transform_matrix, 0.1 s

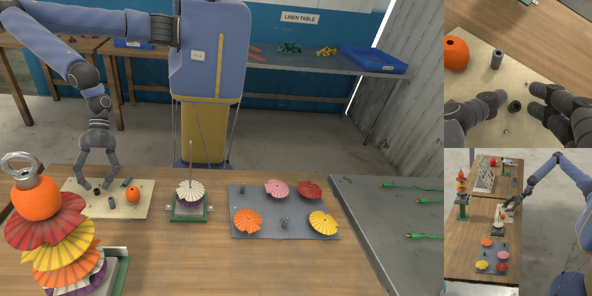R 782 -343 54, 70 5 -72, 36 -89 28, 27, tips 0 -26 177, 15 24 178, -15 24 178. Base. Camera 1361 -14 655, -80 8 -60, 4 100 9
matrix: 0.622 0.357 0.696 0.782 0.452 -0.890 0.053 -0.343 0.639 0.282 -0.716 0.054; gripper: 0.027; thumb: 0.000 -0.026 0.177; index: 0.015 0.024 0.178; middle: -0.015 0.024 0.178
base: 0.000 0.000 0.000

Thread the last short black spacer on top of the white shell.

matrix: 0.623 0.358 0.696 0.783 0.452 -0.891 0.053 -0.345 0.639 0.281 -0.716 0.038
